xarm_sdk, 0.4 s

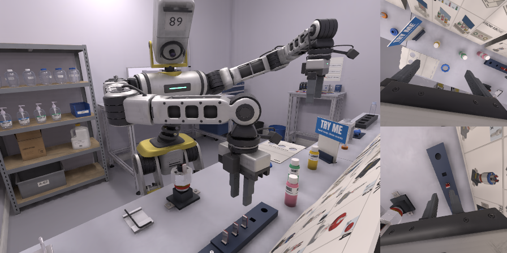R 551 -59 98, -1 0 -100, 100 7 -1, 28. L 460 341 281, 0 0 -100, 34 -94 0, 110. Base. Camera 860 -354 394, -84 45 -28, 48 87 -4
right.set_servo_cartesian([550.5, -59.0, 98.5, -179.5, -0.2, 94.0])
right.set_gripper_position(217)
left.set_servo_cartesian([460.3, 341.1, 280.7, -179.8, 0.0, 19.8])
left.set_gripper_position(850)
base.move(0.0, 0.0, 0.0)

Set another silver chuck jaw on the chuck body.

right.set_servo_cartesian([563.0, -55.3, 80.2, -179.9, 0.1, 100.0])
left.set_servo_cartesian([460.3, 341.0, 280.7, -179.8, 0.0, 19.8])
base.move(-0.2, 0.0, 0.0)
